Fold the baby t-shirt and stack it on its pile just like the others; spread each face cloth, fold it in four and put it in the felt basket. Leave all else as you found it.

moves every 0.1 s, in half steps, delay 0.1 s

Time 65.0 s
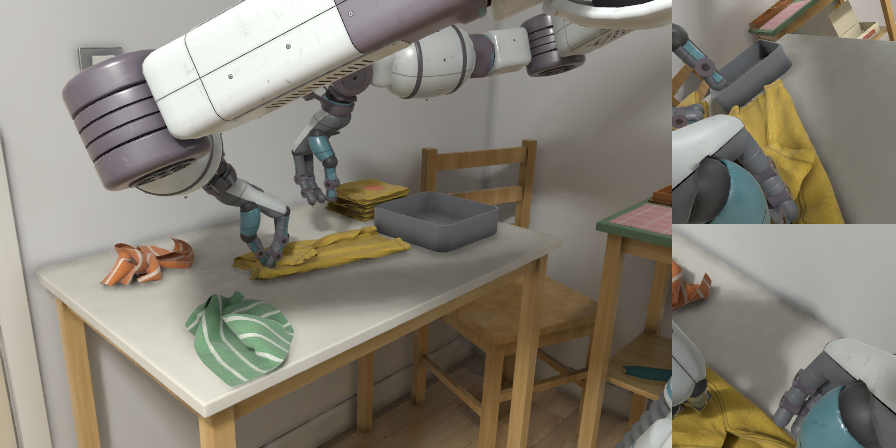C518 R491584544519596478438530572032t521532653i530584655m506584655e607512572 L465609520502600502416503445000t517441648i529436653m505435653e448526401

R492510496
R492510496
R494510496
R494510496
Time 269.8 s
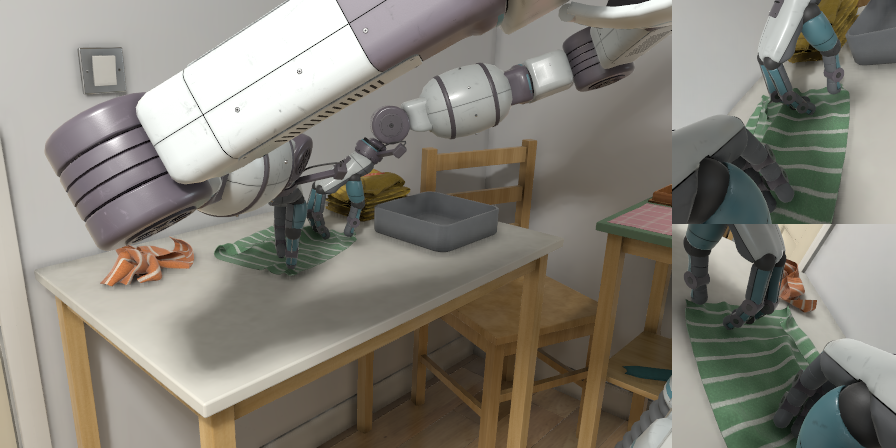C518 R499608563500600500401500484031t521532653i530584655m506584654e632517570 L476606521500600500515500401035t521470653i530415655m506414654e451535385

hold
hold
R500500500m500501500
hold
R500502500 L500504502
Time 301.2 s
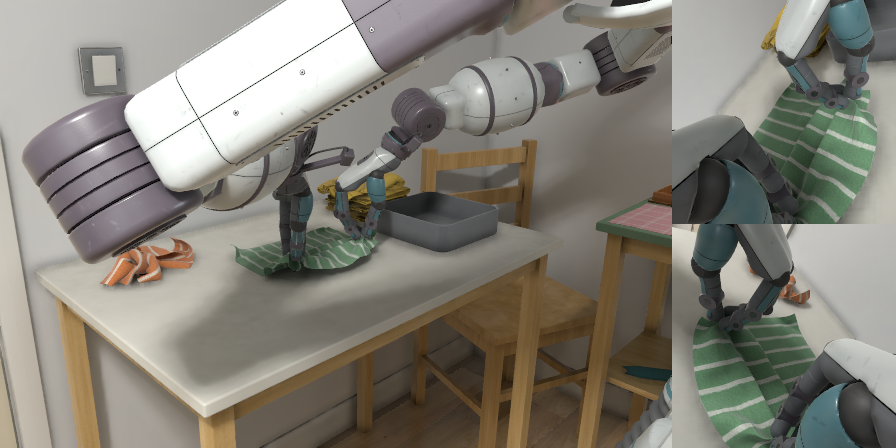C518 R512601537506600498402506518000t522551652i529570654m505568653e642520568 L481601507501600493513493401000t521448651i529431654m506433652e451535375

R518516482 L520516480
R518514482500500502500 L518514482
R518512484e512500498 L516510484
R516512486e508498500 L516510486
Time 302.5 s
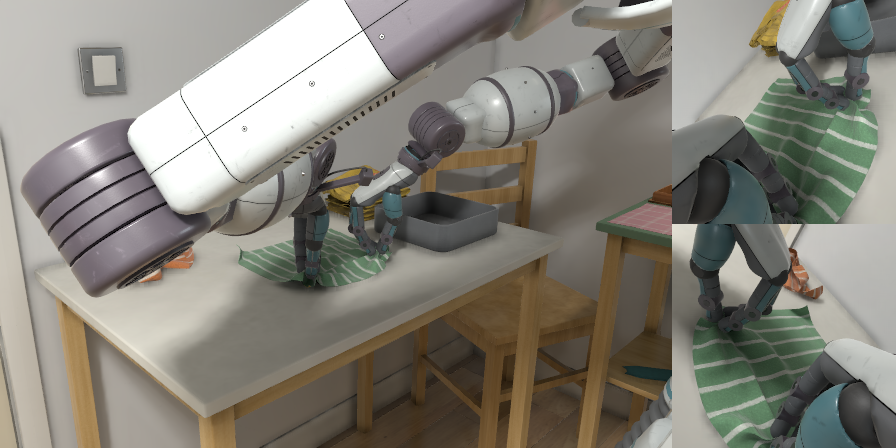C518 R518606531505600498402506518000t522551652i529570654m505568653e646521566 L487606501501600495513495401000t521448651i529431654m506433652e453539369

R498484502 L498486502
R496478504 L496480504498500500500
R494472506502500498500 L496472506
R494468506 L494468506498500500500
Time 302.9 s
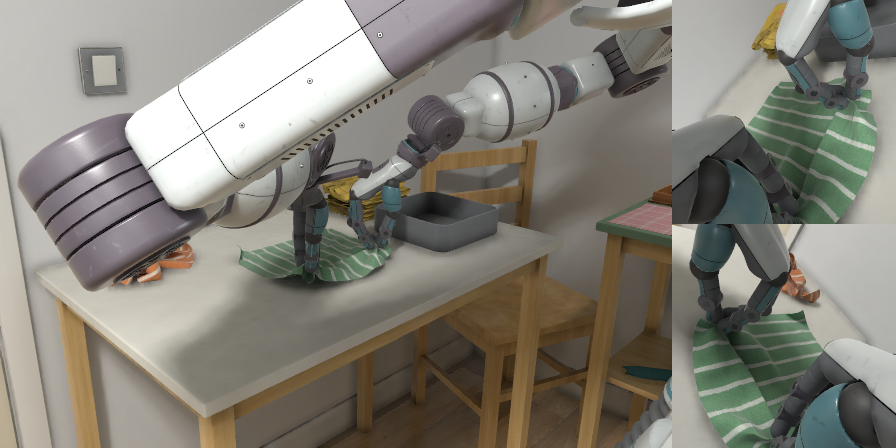C518 R518601531506600499402506518000t522551652i529570654m505568653e646519567 L486601501500600494513494401000t521448651i529431654m506433652e452537370

R496464504500500498500 L494464506498500500500
R496460506500500498500 L494458506496500498500e486474514
R494456506 L494456506e484472516
R492454508500498496500 L494452508496500500500
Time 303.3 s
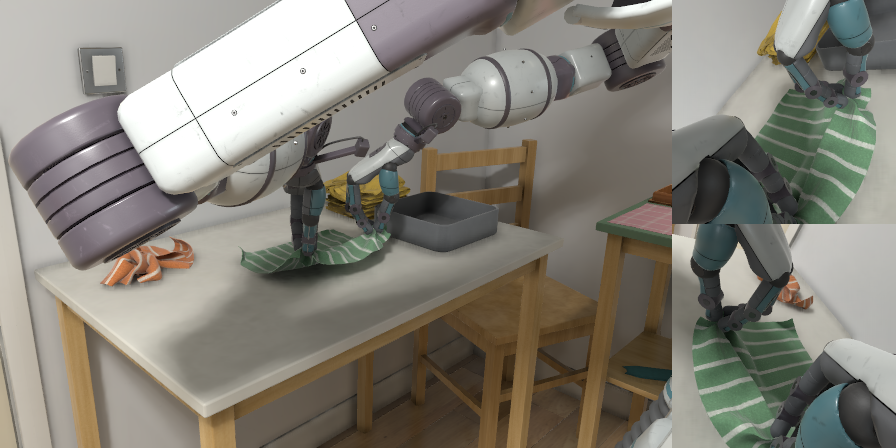C518 R516592533507600499402507518000t522551652i529570654m505568653e645516568 L485593503501600493513493401000t521448651i529431654m506433652e449533372

R494456506 L496456506
R492450506500500496500 L494450508498500500500
R496454504 L496454506496500498500
R496456504498500496500e492476508 L496456504
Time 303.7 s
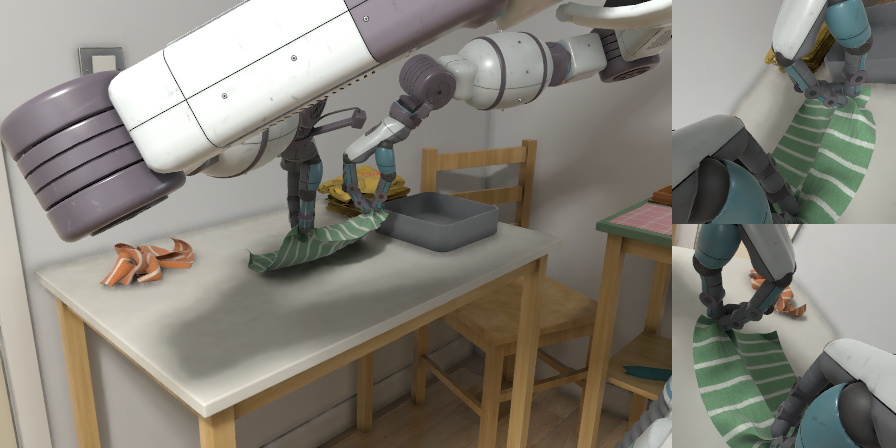C518 R515583534510600499402510517000t522551652i529570654m505568653e644512570 L484583504501600490513490401000t521448651i529431654m506433652e447529375

R496458504e492476508 L498458504496500500500
R496458502500500496500 L498458504496500500500
R500462500500500496500 L500462502494500498500
R498458500500500496500 L500460500494500498500
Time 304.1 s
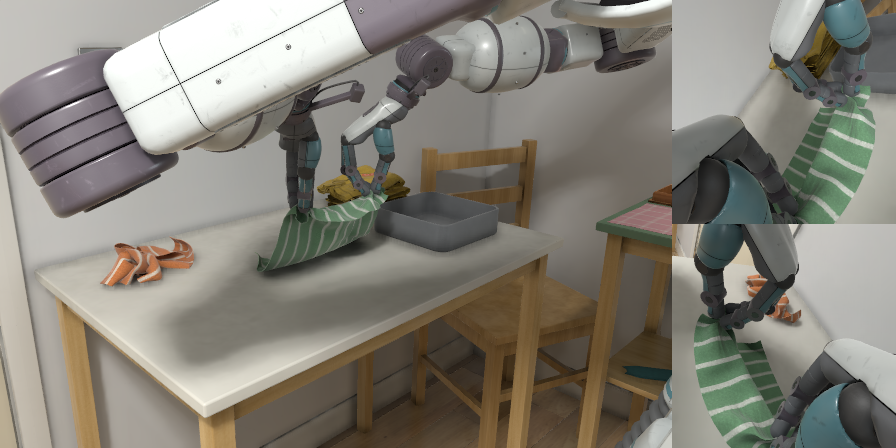C518 R515574534512599498402512517000t522551652i529570654m505568653e642508572 L484574504502599487513487402000t521448651i529431654m506433652e445525378

R498458500498500494500 L500458500494500500500
R498458500498500492500 L500458502494500500500
R498454502498500492500 L498454502492500498500e488468522
R498454500498500492500 L500454502490500498500
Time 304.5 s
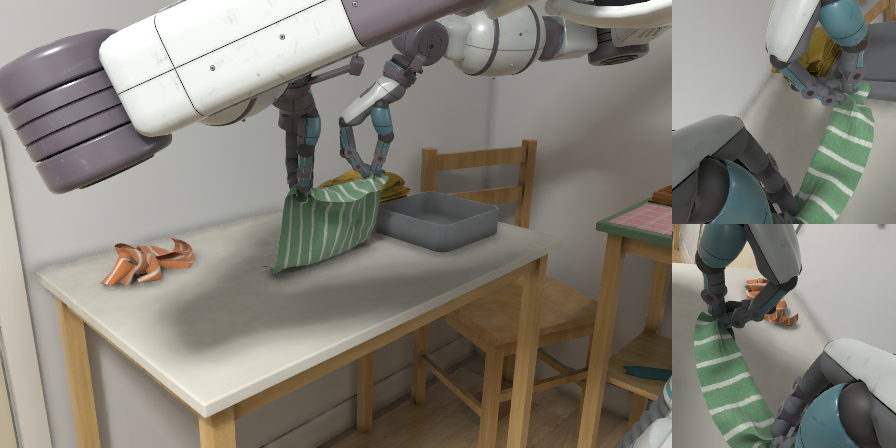C518 R515565534517599497403517517000t522551652i529570654m505568653e639505573 L484565504502598483512482402000t521448651i529431654m506433652e443519382

R498454500500500492500 L500454502492500500500
R498458500500500490500 L500458502492500500500
R498458500498500490500 L500460502492500498500
R498462500498500492500 L500462502492500498500
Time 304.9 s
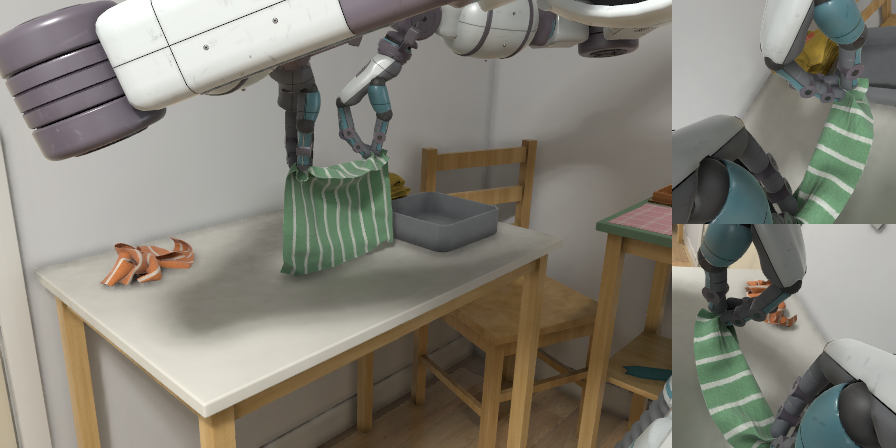C518 R515556534523597496404523517000t522552652i529570654m505568653e635502574 L484556504503597477512477404000t521448651i529431654m506433652e441514387

R498468500500500494500e484480506 L500468502492500498500
R500474500500500494500 L500474502494500500500
R500480500 L500480502496500500500
R500490500498500496500 L500490500
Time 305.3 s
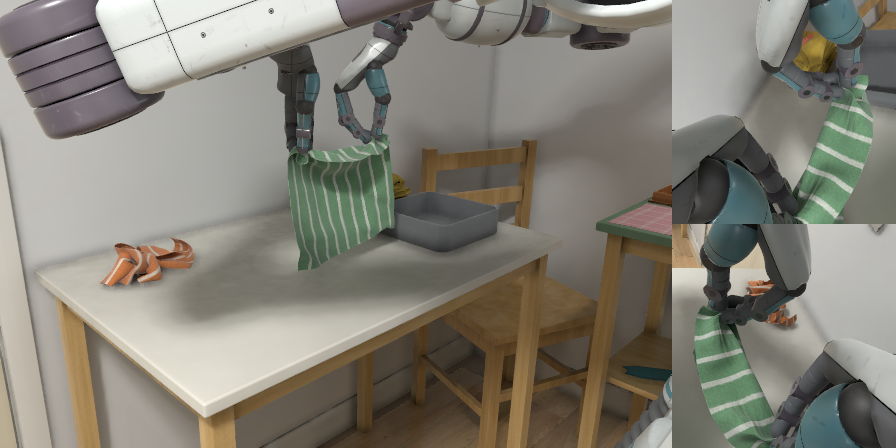C518 R515550534526596496405527517000t522552652i529570654m505568653e632498575 L484550505503596473512473405000t521448651i529431654m506433652e441511391

R498498500 L498498500
R498504502 L498504500
R498512502 L498512502
R498516502 L498518504
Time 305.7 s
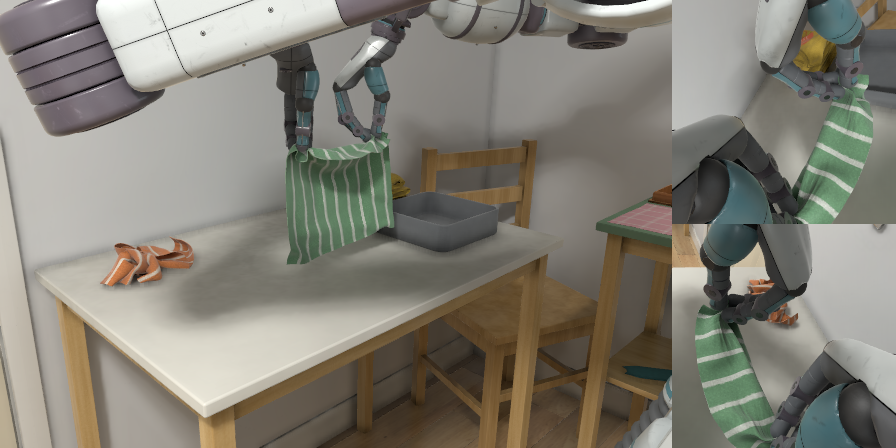C518 R515550535527596495405528516000t522552652i529570654m505568653e632499575 L483551505504596472512472405000t521448651i529431654m506433652e441511391

R496520504 L496520504
R496520506 L496520504
R494522506500500502500 L494520504
R494522506 L492520506502500500500
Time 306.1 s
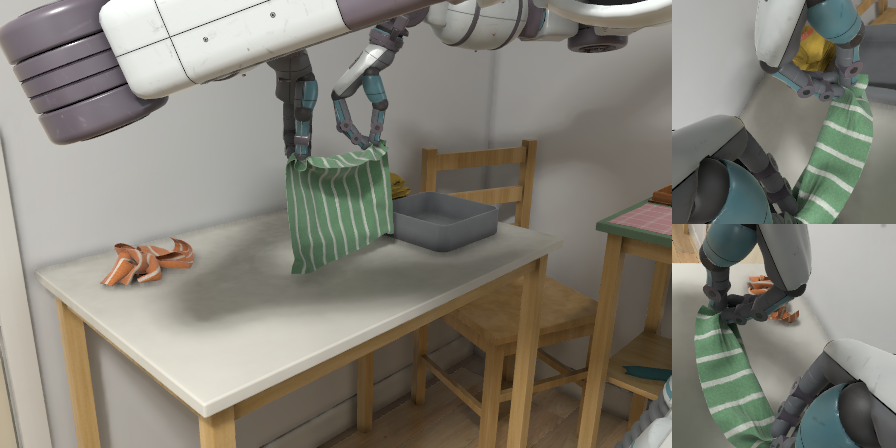C518 R514555536527596495405527516000t522552652i529570654m505568653e632501575 L483555506504596472512472405000t521448651i529431654m506433652e441513391

R492522508502500504500 L490520508
R490522510502500504500 L490522510504500502500
R488522512500500504500 L488524512506500502500
R488524516500500506500 L486524514506500500500e500508496
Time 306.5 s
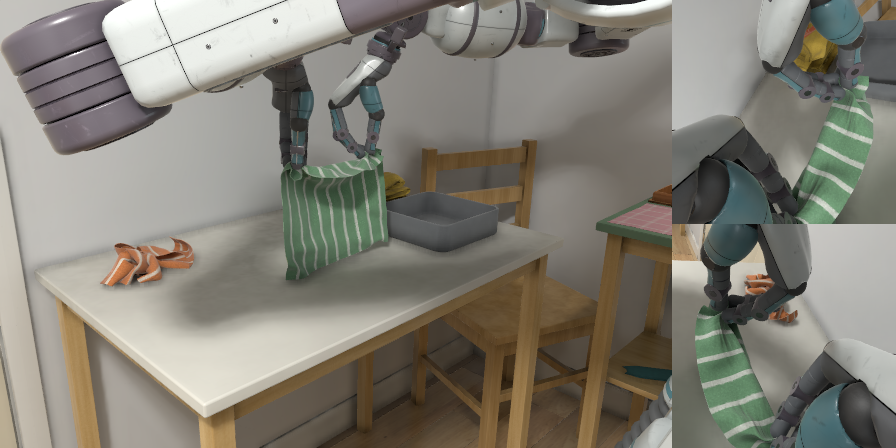C518 R511559538525597496405525516000t522552652i529570654m505568653e632503574 L480560508503597475512475404000t521448651i529431654m506433652e442516390

R486524516502500506500 L484524514506500500500e500506496
R486524516502500506500 L484524514506500502500
R484522516502500506500 L484524514506500502500
R486526516500500506500 L484524516506500500500
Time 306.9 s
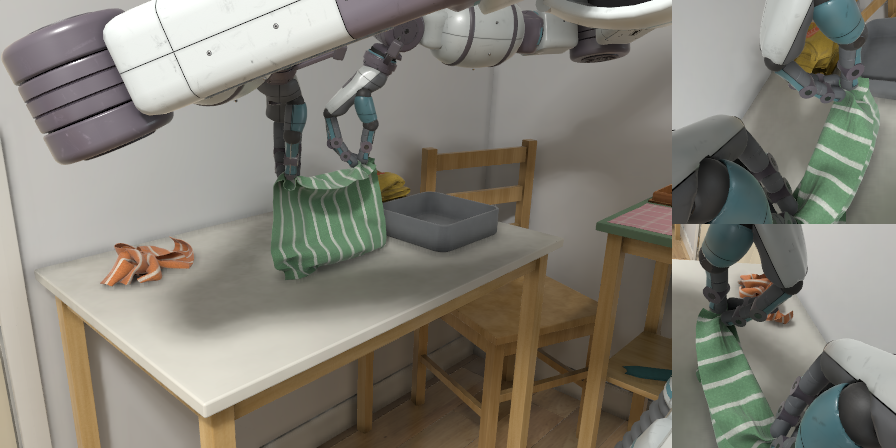C518 R508565541521598497404521517000t522552652i529570654m505568653e632505574 L477565511503598479512479403000t521448651i529431654m506433652e443517389

R486526516500500506500 L484526516506500500500
R484526518e498504498 L484526516
R484526518502500504500 L482526516504500502500
R482526518502500506500 L480526518506500502500
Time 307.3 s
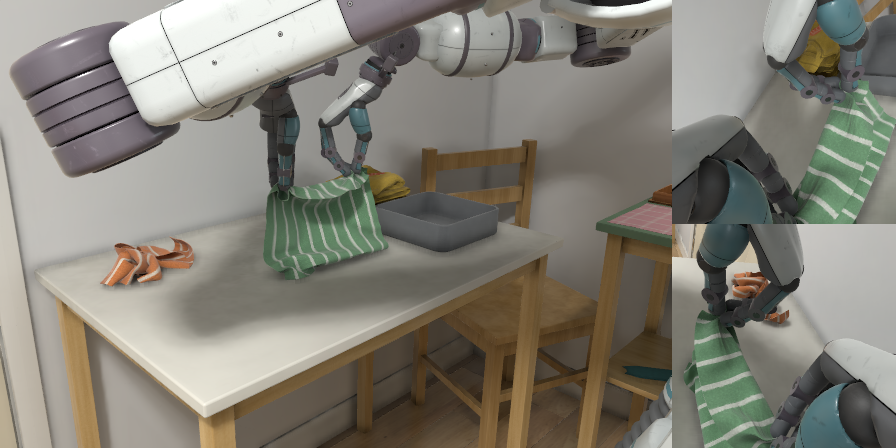C518 R505570545518598498403518517000t522552652i529570654m505568653e632507573 L473570515502598482512482402000t521448651i529431654m506433652e444520389

R484530518500500506500 L482530518506500502500
R482528518500500506500 L482528518506500500500
R482524520502500506500 L482524518
R482526518 L482526518504500502500
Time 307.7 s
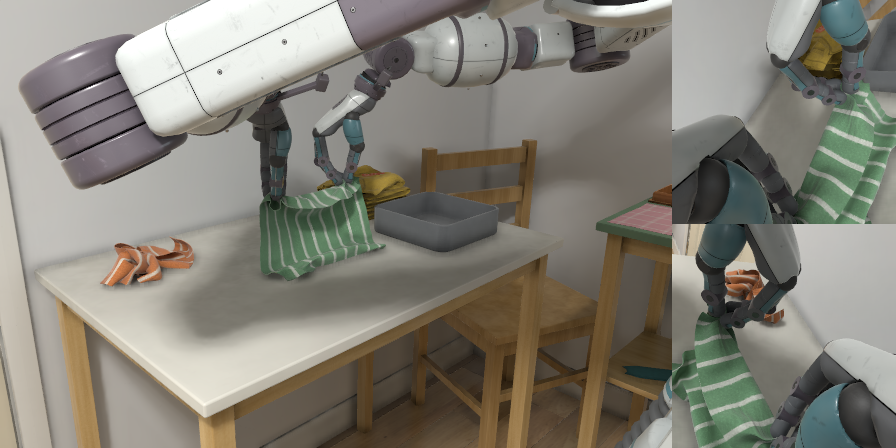C518 R501576549514599498402514517000t522552652i529570654m505568653e631510572 L470576519502599485512485402000t521448651i529431654m506433652e445523390

R482526518502500504500 L482524518506500502500
R482524518 L482524516
R484520518500502504500 L482522516504500500500
R484520518500500504500 L482520518
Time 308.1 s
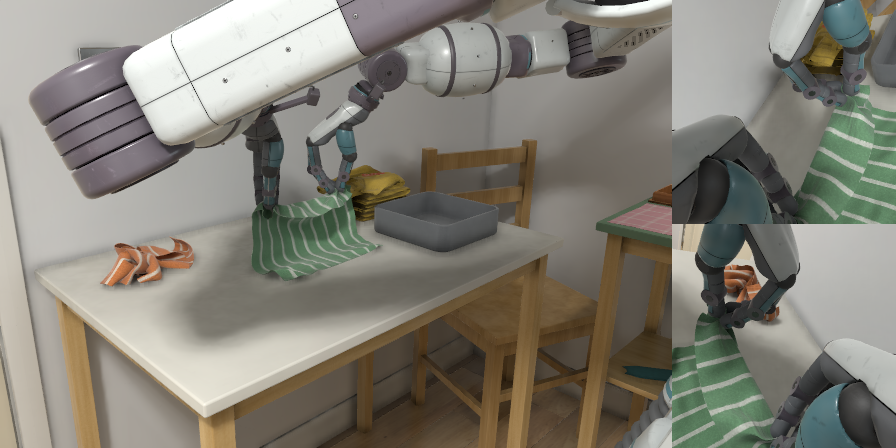C518 R497581553512599498402512517000t522551652i529570654m505568653e629513572 L466581523502599488512488402000t521448651i529431654m506433652e446525391

R482522520502500504500 L482520518504500502500
R482522518502500504500 L482520520
R482522518 L482522518504500500500
R484520518500500502500 L482520518
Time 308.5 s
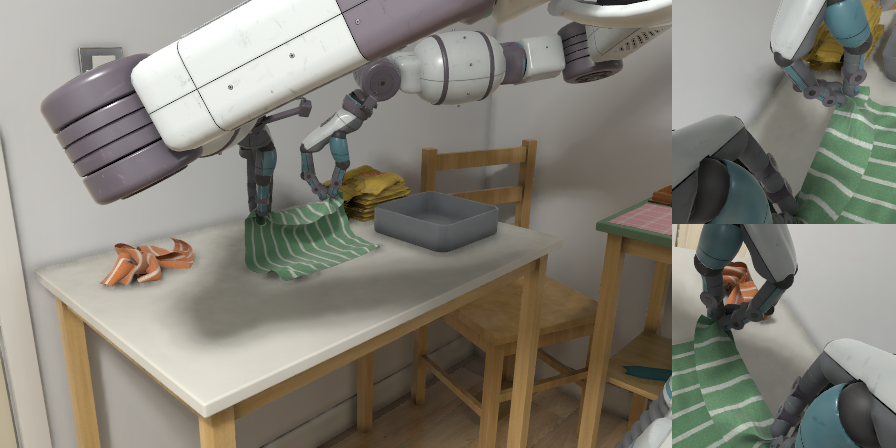C518 R493586557509600499402509517000t522551652i529570654m505568653e627515571 L462586527501599490512490401000t521448651i529431654m506433652e448527394

R484516516500500504500 L482518514502500502500
R486512514e492500500 L486514514502500502500e500500508
R490510510 L492510510
R494506506 L494506506502500500500
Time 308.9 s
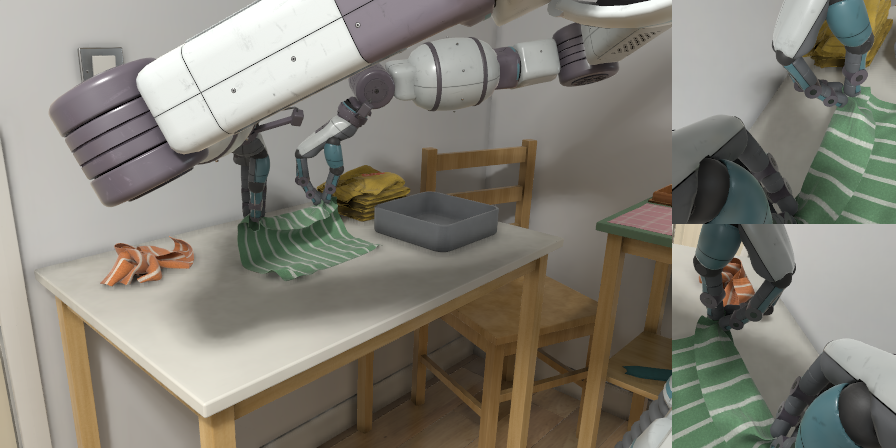C518 R490589560508600499402508517000t522551652i529570654m505568653e625516571 L459589530501600491512491401000t521448651i529431654m506433652e448528396

hold
R500500502
hold
hold
R502502500 L502502500
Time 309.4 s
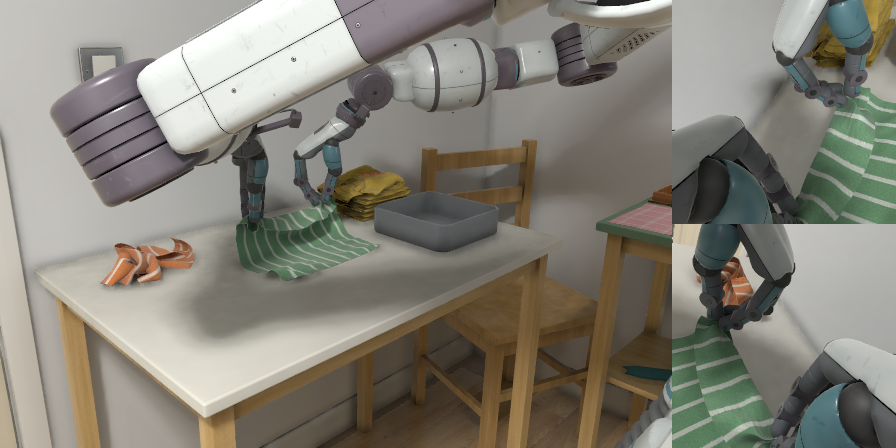C518 R490589561508600499402508517000t522551652i529570654m505568653e624516571 L459589530501600492512492401000t521448651i529431654m506433652e448528396

R502504498 L504504498500498500500
R504508496500498502500 L508508494
R506510496 L510510490502498500500
R510512496500496502500 L514512488502496500500
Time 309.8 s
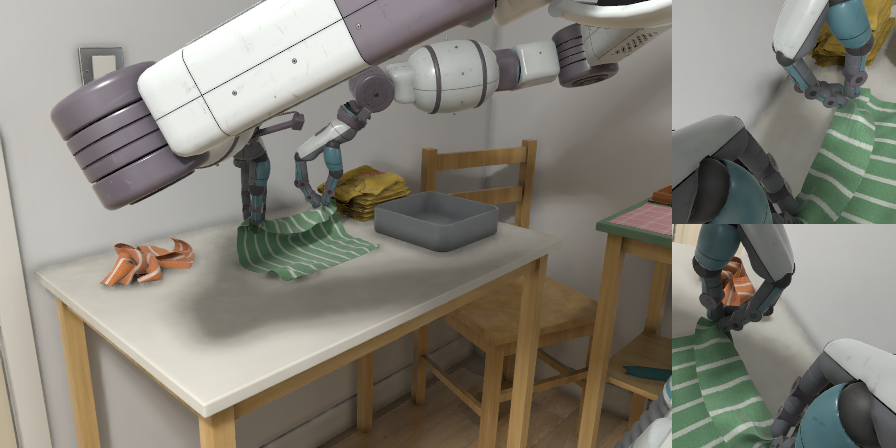C518 R491591560507600499402507516000t522551652i529570654m505568653e626516571 L460591529501600492514492401000t521448651i529431654m506433652e449529394

R510512494500496502500 L516512488502496500500
R510514492500496502500 L516514488502496502500
R510516492500496502500 L516516488502496500500
R512516492500496502500 L516516488502496500500
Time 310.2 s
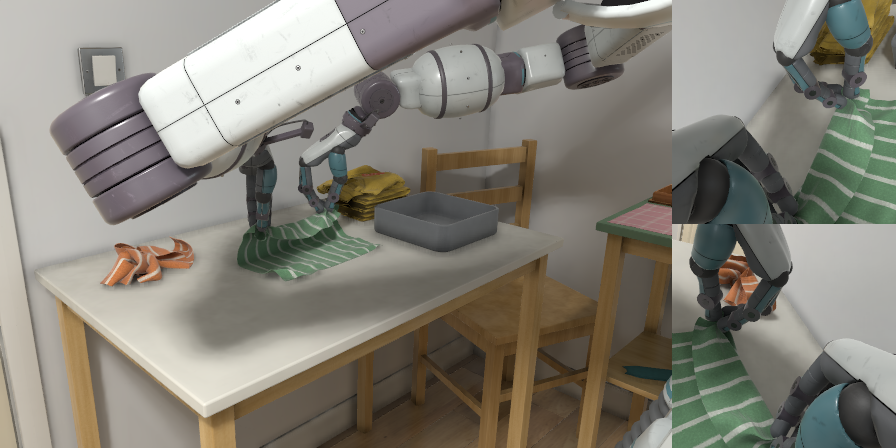C518 R493594559506600499401506513000t522551652i529570654m505568653e628517570 L464594527501600494517494402000t521448651i529431654m506433652e450532391

R512514492500496502500 L514514488502496500500
R510512492500496502500 L516512488502496500500
R510514492 L516514488
R512514492500496502500 L516514488502498500500
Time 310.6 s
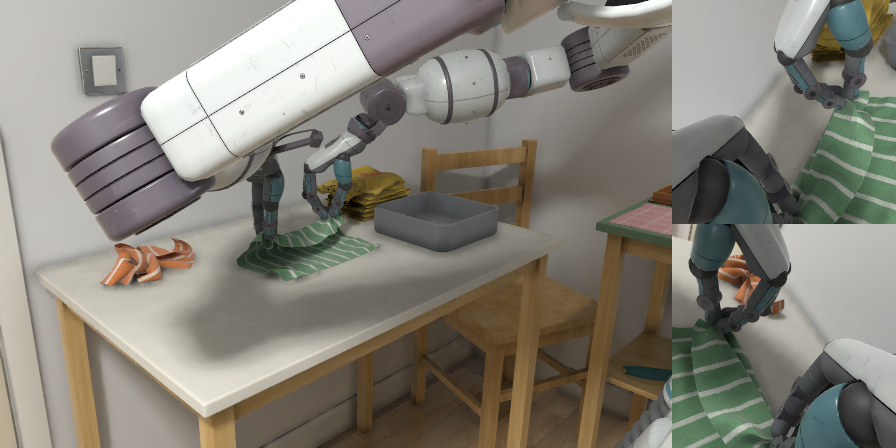C518 R495596557504600500401504511000t522551652i529570654m505568653e630518570 L467597524501600495519495402000t521448651i529431654m506433652e451535388

R514514492 L516512488502496500500
R514514490500496502500 L518512486e502506486
R514512490 L516514486502498502500
R514512490500496502500 L514512488502498502500
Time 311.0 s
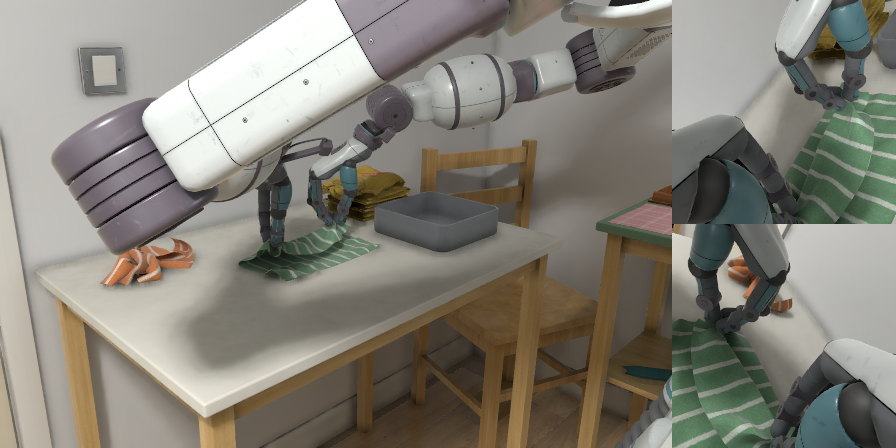C518 R498599555503600500400503508000t522551652i529570654m505568653e633519569 L470599522501600497521497402000t521448651i529431654m506433652e452537385

R512512490 L514514488502498500500
R510514492 L514512490
R510514494500498500500 L514512490500498500500
R510512494500496502500 L512512492502496500500
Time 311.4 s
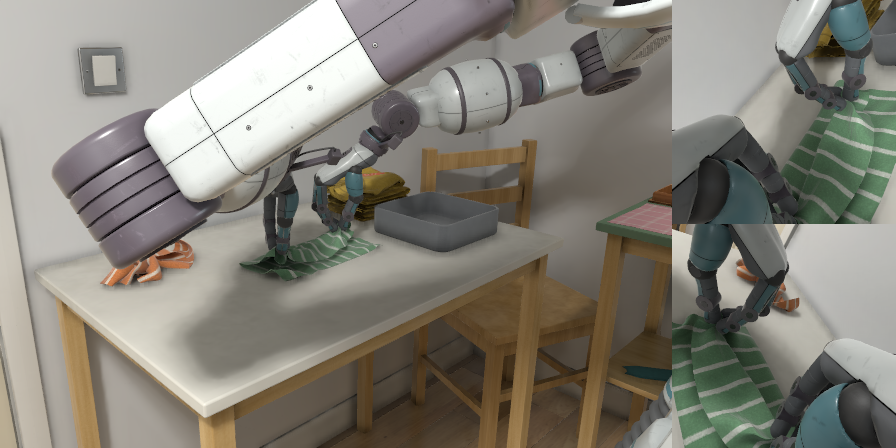C518 R500602553502600500400502506000t522551652i529570654m505568653e635520569 L473602519500600498523498403000t521448651i529431654m506433652e453539383

R510512494 L508512494
R508512494500498502500 L508514492
R506512494 L508512492
R506512494 L508514494502498502500
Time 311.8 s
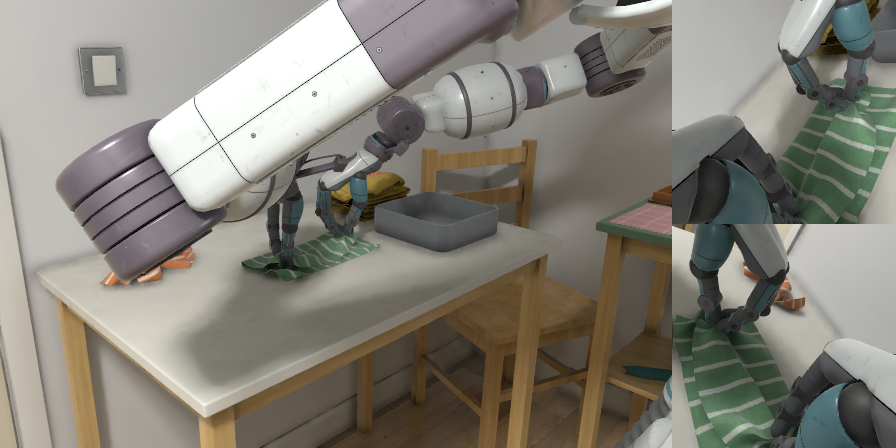C518 R502604552501600500400501504000t522551652i529570654m505568653e637521568 L475605517501600499524498403000t521448651i529431654m506433652e454541381

R506512494500498502500 L506510496
R506508496 L506508496
R504504498
L502504498
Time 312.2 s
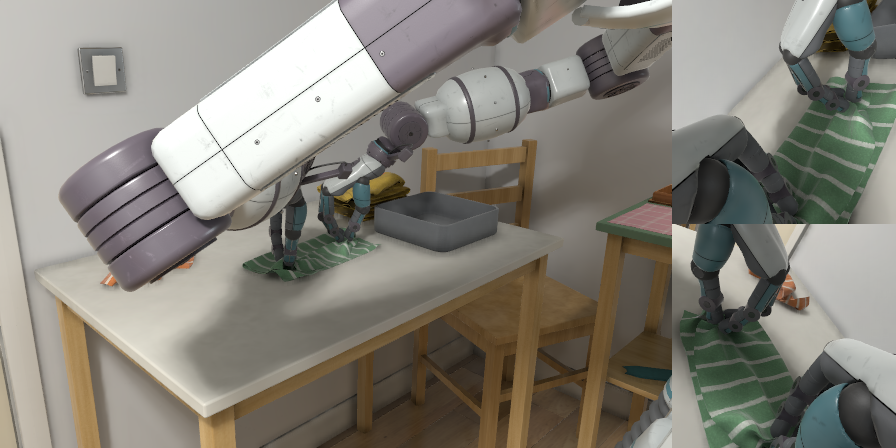C518 R503606551500600500400500503000t522551652i529570654m505568653e638521568 L476606517500600500525500403000t521448651i529431654m506433652e455543380

R500502500
hold
hold
R502502500500498500500 L502502502500502500500
R504506502500496500500 L504504504502506500500
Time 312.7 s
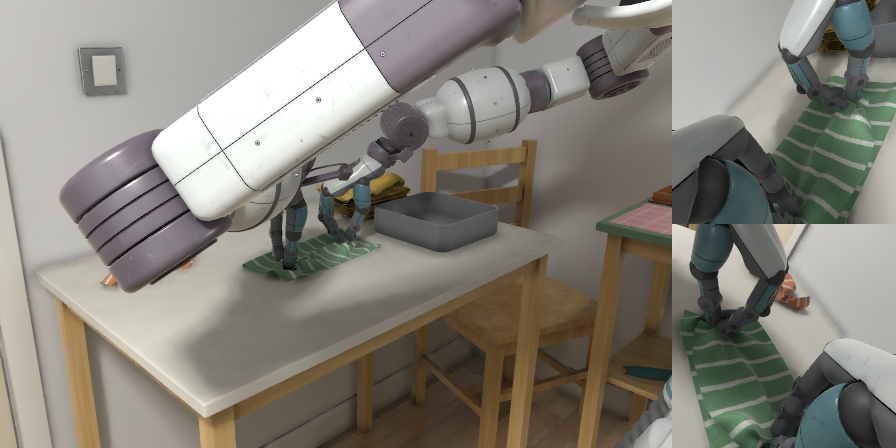C518 R503606551500600500400500503000t522551652i529570654m505568653e638521568 L476607517500600500525500403000t521448651i529431654m506433652e455543380

R506508504500494500500 L504506504502508498500
R506506504500494500500t501511496i500491497 L502506502500506498500
R504504502t500507498i500493498m501499500 L502502500500504500500t501493498i500507498m500500501
R504502502t500499500i500499499m500502500 L502500498500504500500t501502500i500502499m500497501
